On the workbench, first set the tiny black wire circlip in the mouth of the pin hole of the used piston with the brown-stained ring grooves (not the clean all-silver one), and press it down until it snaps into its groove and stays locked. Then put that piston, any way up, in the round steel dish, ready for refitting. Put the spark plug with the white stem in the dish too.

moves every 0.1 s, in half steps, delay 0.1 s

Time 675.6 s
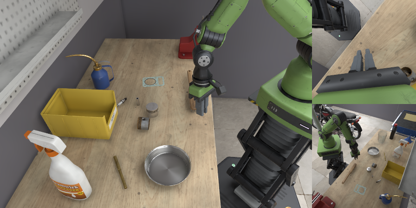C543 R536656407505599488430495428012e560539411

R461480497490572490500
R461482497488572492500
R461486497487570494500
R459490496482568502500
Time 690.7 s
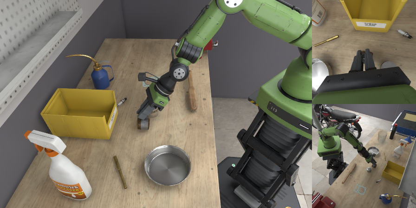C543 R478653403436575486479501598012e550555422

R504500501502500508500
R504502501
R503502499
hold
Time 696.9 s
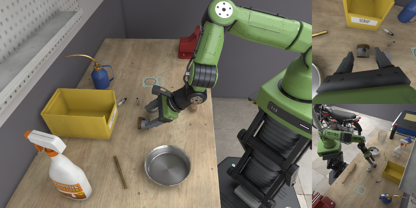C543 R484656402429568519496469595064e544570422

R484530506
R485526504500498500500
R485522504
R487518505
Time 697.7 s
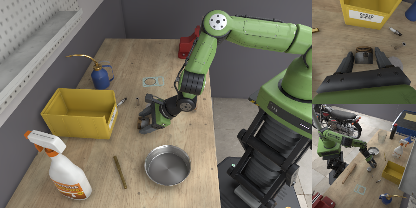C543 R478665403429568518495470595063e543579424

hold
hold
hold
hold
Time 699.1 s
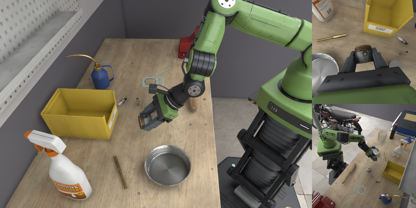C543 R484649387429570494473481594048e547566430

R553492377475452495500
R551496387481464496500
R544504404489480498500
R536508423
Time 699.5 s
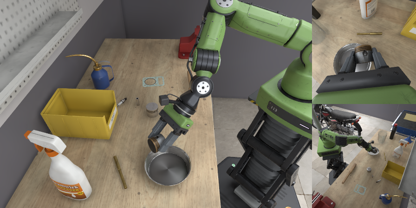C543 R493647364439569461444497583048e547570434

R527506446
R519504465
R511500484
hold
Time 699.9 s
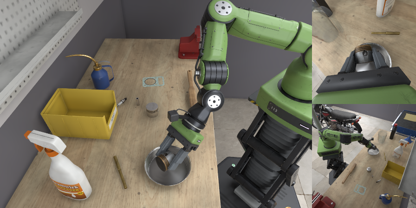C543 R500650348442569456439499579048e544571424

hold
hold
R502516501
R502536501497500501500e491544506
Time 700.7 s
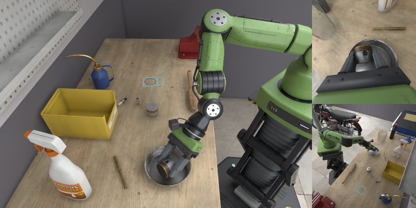C543 R500658348442568455439500580048e542579424

R502514501
R502512501500500500510
R502504501
hold
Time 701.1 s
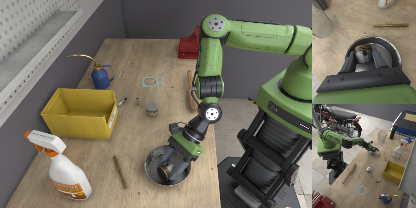C543 R500661348442568455439500580048e542583424

hold
hold
hold
hold
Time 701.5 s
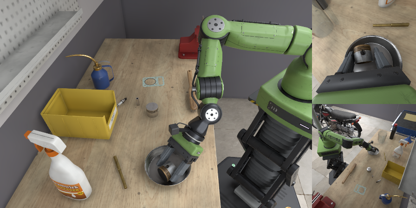C543 R500662348442568456439500580058e542583424

hold
R502498501
hold
hold
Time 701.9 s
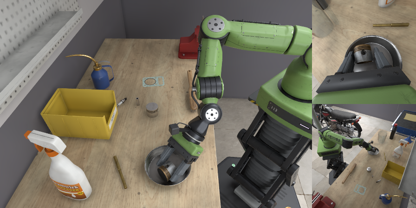C543 R500662348442568455439500580058e542583424

R508472506
R514442512
R513414526
R507406546500502500497
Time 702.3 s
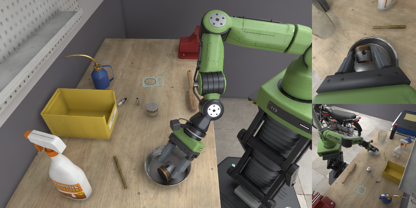C543 R502656349442568455439500580058e543578425

R482432580499506502500e536448568
R455468607499508502500e537490594
R439492621498508503500
R436498621498508503500
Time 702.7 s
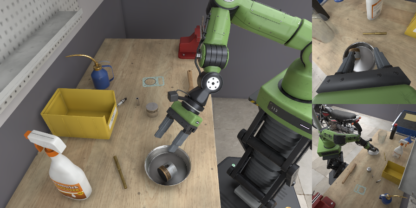C543 R498642365439567458443500582058e550566439

R439500621498508503494
R440502622498508503491
R439502621498508503500e530528555
R439502621499508502500e524530543
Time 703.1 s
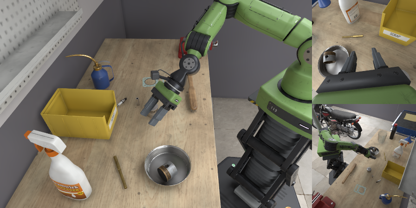C543 R484643391436566460447500585046e558570455

R437506619499506502500
R435510616499506502500
R435514608
R437518598
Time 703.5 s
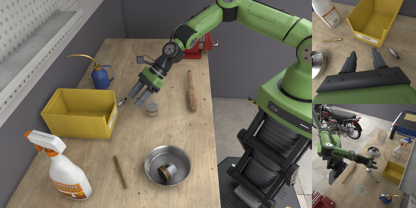C543 R469645417433565463451500587046e561577462

R444516581
R455512566
R470508547
R481502531
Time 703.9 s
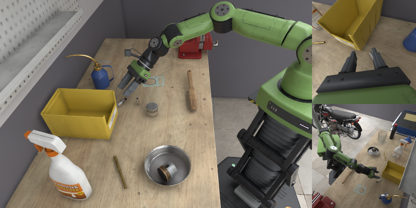C543 R457649436433565463452500587046e556586457

R491500516
hold
hold
hold
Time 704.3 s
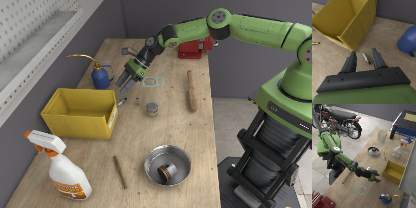C543 R454650440433565463452500588046e554590455

hold
hold
R503494499
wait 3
R497518498
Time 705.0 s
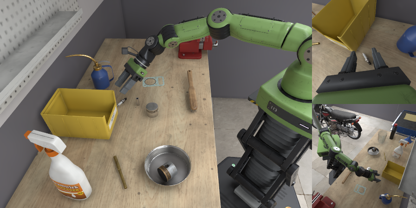C543 R454650440433564463452500588046e554590455

R492540494
R491546492499500502500
R495540494
R499534497
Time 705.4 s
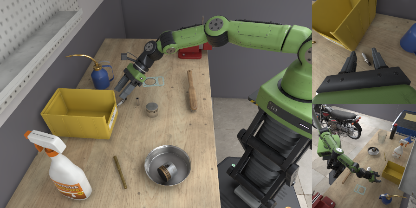C543 R452657439433564463452500588046e552596451

R503532499
R503530499
R503524499
R503512499
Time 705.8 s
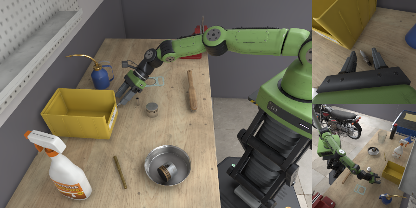C543 R452665439433564463452500588046e551604447

hold
hold
R503496499500500500461
hold
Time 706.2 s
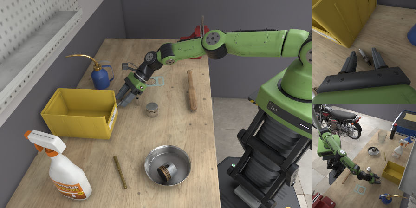C543 R452667439433564463452500588046e551606446

hold
hold
hold
hold
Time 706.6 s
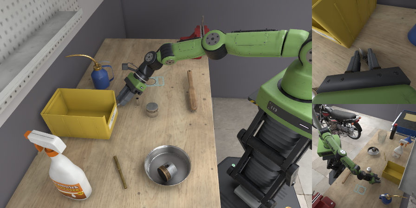C543 R452667439433564463452500588025e551606446

hold
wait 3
R505472503
R510444507
R519416508
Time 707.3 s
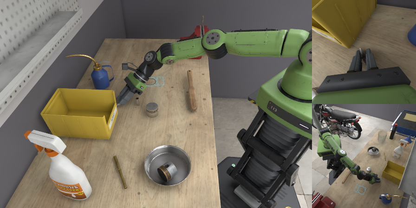C543 R452665439432564463452500588018e551604447

R524402500
R539414464500496500500
R554440425500494500500
R561466401500492500500
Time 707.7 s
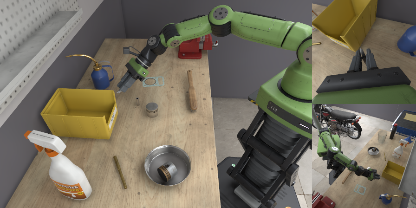C543 R456649439432564463452500588018e557586458

R560484391500490500500
R561492387500490500500
R561494387500490500500
R561494387500492500500
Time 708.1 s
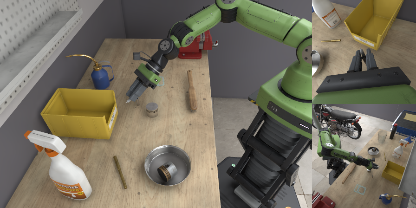C543 R468643418434564460447499585018e561576461

R561494387498492499500
R561496387501492498500e478490468
R558498387500492500500e472494459
R553508391500494500500e468498451
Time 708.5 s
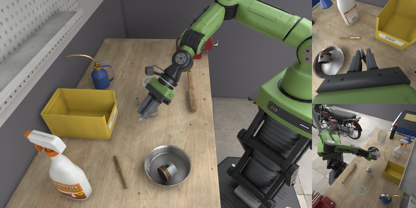C543 R481642393437564456442500582018e558572456

R548514399e463506441
R539516412
R532516429
R524512448
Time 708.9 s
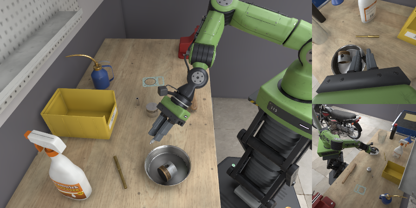C543 R492645368439564454440499580018e551573444

R517508465
R510504482
hold
hold
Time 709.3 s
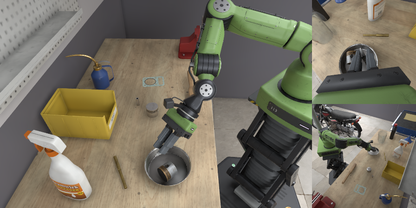C543 R496648359439564454440500580018e547574437

R502496501
R502500501
R502520501
R502540501
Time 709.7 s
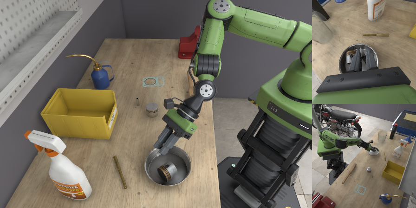C543 R496649359439564454440500580018e547574437

R503546499
R502544501
R503534502
R503520502
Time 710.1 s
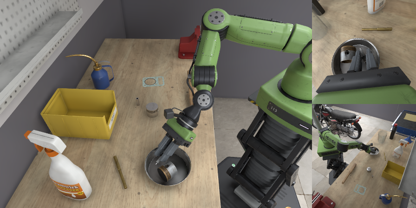C543 R496659359439564454440500580018e546583437

R503516502
R502514501500500500510e499524504
R502506501498500499508e499516504
R502498501
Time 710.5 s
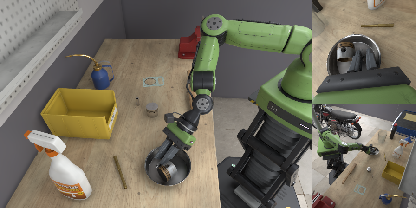C543 R496663359439564454440500580018e545588437

hold
hold
hold
hold
R503478502
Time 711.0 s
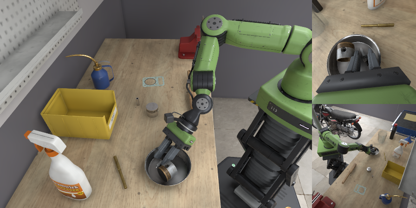C543 R496663359439564454440500580026e546588438

R507454505
R512432508
R516418511502498501516
R523416516
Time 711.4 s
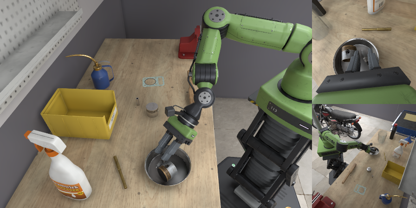C543 R497654360439564453440500580026e547580438

R528420519500500500526e527426514
R528430519
R524442519500500500527
R519458515
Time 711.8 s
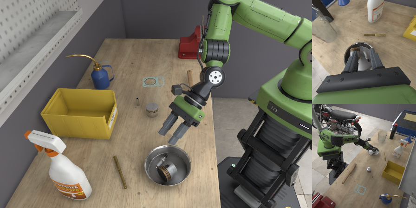C543 R502638364439564453439500579044e552563441

R513468509
R507482505
R504492501
hold
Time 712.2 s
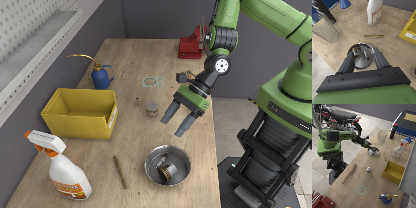C543 R505631366439564454439500579056e556556443

hold
hold
hold
hold
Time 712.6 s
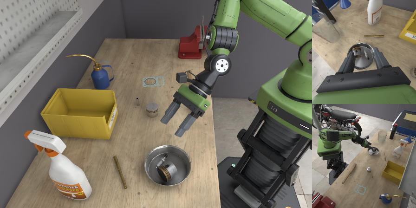C543 R505631366439564454439500579056e556556443

hold
hold
hold
hold
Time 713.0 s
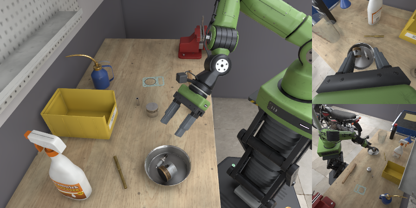C543 R505631366439564453439500579056e556556443

done
